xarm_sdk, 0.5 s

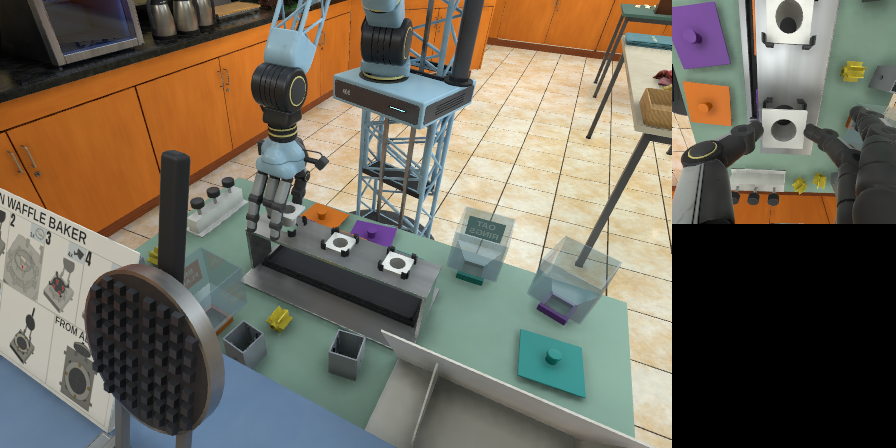R 647 198 198, 0 0 -100, 96 27 0, 52, tips 0 -39 176, 30 94 176, 0 36 178, -30 96 176. Camera 1123 800 732, -58 -54 -61, -69 72 2
arm.set_servo_cartesian([647.4, 197.6, 198.2, 179.9, 0.2, 105.7])
arm.set_gripper_position(292)
arm.move_thumb(0.0, -39.3, 175.8)
arm.move_index(30.3, 94.3, 176.1)
arm.move_middle(0.0, 36.4, 178.0)
arm.move_ring(-30.3, 95.9, 176.2)

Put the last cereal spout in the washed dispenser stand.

arm.set_servo_cartesian([647.8, 197.5, 196.0, 179.9, 0.2, 105.7])
arm.set_gripper_position(209)
arm.move_thumb(0.0, -27.1, 173.6)
arm.move_index(30.3, 94.1, 176.2)
arm.move_middle(0.0, 17.4, 173.0)
arm.move_ring(-30.3, 95.8, 176.3)
